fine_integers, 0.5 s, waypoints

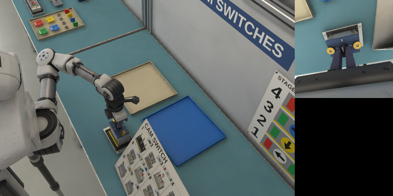R 524 52 116, 0 0 -100, 16 -99 0, 11. Base. Camera 402 -658 1153, 22 60 -77, 94 -34 0
52360,5168,11618,31312,2539,8,1071,0,0,0

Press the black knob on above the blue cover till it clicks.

52389,5134,9965,31315,2526,-60,0,5,-2,0
